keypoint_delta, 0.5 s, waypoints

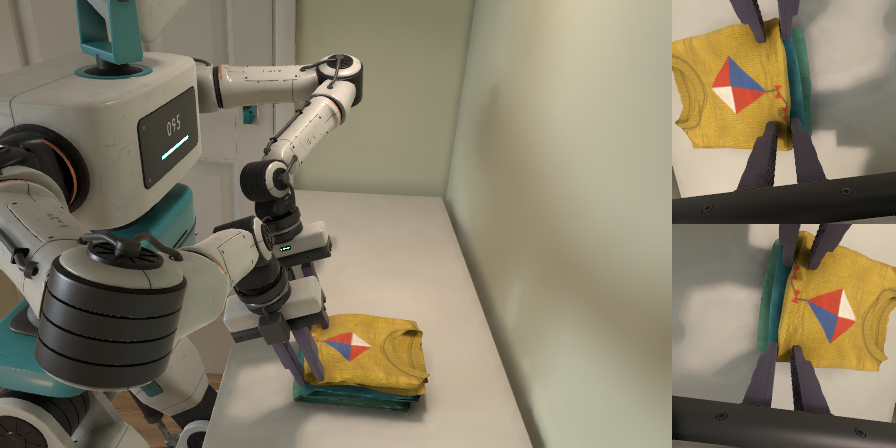R -14 573 630, 33 93 17, 94 -33 -2, 18. L -9 571 751, 33 94 -11, -94 33 1, 19. Base. Camera 630, 2 45 89, 100 -5 0

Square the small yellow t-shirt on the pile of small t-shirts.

R503499500516494498495500499 L503500499517494502495500502 B500500500
